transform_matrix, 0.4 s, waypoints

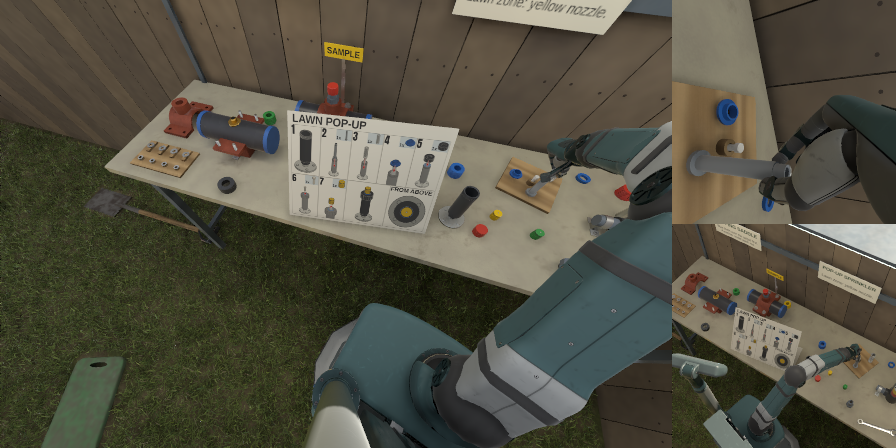R 734 -85 125, 27 -47 -84, 87 50 0, 7, tips 15 29 124, 16 58 125, 6 44 74. Base. Camera -4 207 658, 41 25 -88, 53 -85 0
matrix: -0.420 0.866 0.272 0.734 0.725 0.500 -0.474 -0.085 -0.546 -0.002 -0.838 0.125; gripper: 0.007; thumb: 0.015 0.029 0.124; index: 0.016 0.058 0.125; middle: 0.006 0.044 0.074
base: 0.000 0.000 0.000

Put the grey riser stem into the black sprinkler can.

matrix: -0.421 0.865 0.273 0.734 0.725 0.502 -0.472 -0.084 -0.545 -0.001 -0.838 0.127; gripper: 0.000; thumb: 0.016 0.041 0.121; index: 0.017 0.047 0.122; middle: 0.006 0.044 0.069
